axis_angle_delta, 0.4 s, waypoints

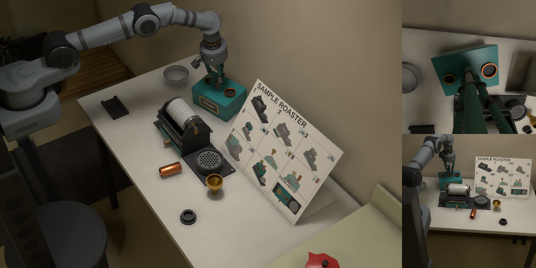R 761 -106 121, 16 1 -99, 72 -68 11, 25. Base. Camera -122 -1347 1368, 38 59 -71, 84 -54 0

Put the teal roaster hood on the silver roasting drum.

position: 0.1 0.1 1.7; rotation: 0.47 -0.42 0.78 0.8; gripper: 0.1
base: 0.0 0.0 0.0
